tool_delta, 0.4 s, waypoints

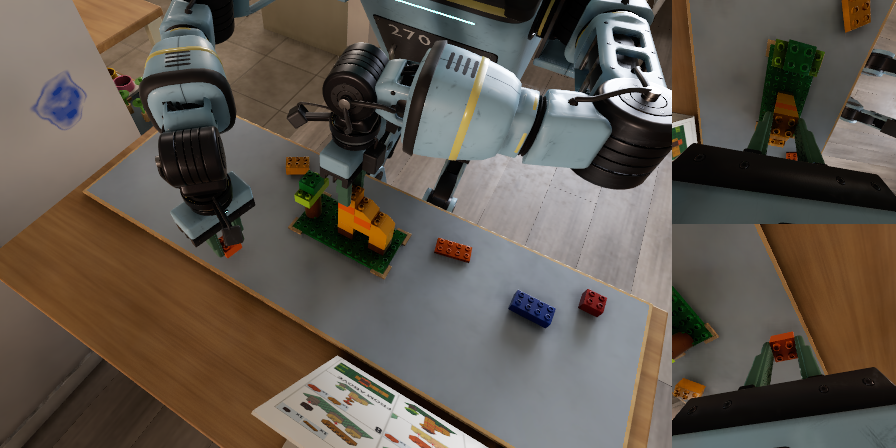R -178 595 372, 0 100 1, -71 1 -70, 30. L 29 528 431, 0 100 0, 53 0 85, 30. Base. Camera 660, 1 82 57, 100 -1 0

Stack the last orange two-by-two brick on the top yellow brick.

R500502501500500500470 L500500506500500500470 B500500500
